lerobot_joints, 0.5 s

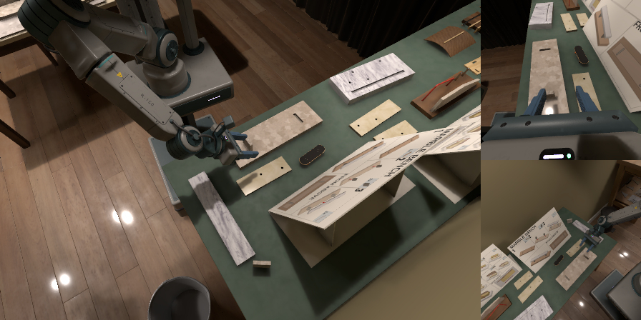R joints -131 -41 -125 119 -153 -41 -116, 483 124 98, -3 77 -64, 100 4 1, 59. Torso joints 496. Base. Camera 876 -66 789, -45 19 -87, 43 90 -3
{"j1.pos": -130.5, "j2.pos": -41.3, "j3.pos": -124.9, "j4.pos": 119.3, "j5.pos": -153.0, "j6.pos": -40.9, "j7.pos": -115.7, "grip.pos": 53, "t1.pos": 496.5, "forward.pos": 0.0, "left.pos": 0.0, "turn_left.pos": 0.0}

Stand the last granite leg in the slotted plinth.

{"j1.pos": -132.5, "j2.pos": -46.8, "j3.pos": -130.5, "j4.pos": 101.8, "j5.pos": -154.3, "j6.pos": -45.9, "j7.pos": -107.8, "grip.pos": 41, "t1.pos": 496.5, "forward.pos": 0.0, "left.pos": 0.0, "turn_left.pos": 0.0}
